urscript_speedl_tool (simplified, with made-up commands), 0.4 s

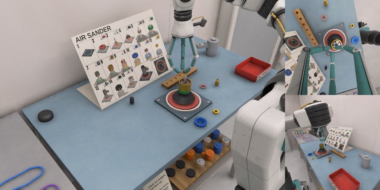R 148 553 857, 7 100 -2, -16 -1 -99, 16, tips 0 -15 199, 13 7 199, -13 7 199. Base. Camera 705, -1 62 79, 100 1 0

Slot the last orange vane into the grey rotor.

speedl(in_tool([0.023, -0.115, 0.015, 0.01, -0.03, -1.27]), a=5)
rq_move(231)
set_thumb([0.000, 0.000, 0.000])
set_index([0.000, 0.000, 0.000])
set_middle([0.000, 0.000, 0.000])
set_base([0.000, 0.000, 0.000])
